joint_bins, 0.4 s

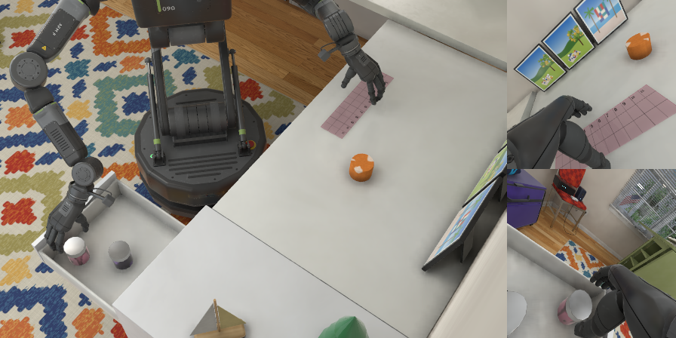R joints 79 41 -112 71 -149 58 -66, 601 -391 589, 8 -9 -99, 67 -73 12, 79, tips 15 0 125, 21 94 125, 4 94 125, -12 94 122, -28 96 107. L joints -18 37 38 133 25 -90 41, 317 497 759, 1 1 -100, -71 -71 -2, 93, tips 15 7 124, 21 -101 126, 4 -100 125, -12 -102 122, -28 -102 104. Torso joints 181. Camera 1524 21 2121, -58 7 -81, 14 99 -1

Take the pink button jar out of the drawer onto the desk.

128 128 128 128 128 128 128 210 128 128 128 128 128 128 128 128 128 128 128 128 128 128 128 123 118 120 121 117 146 126 239 128 127 128 128 130 128 128 128 128 128 128 128 128 128 129 128
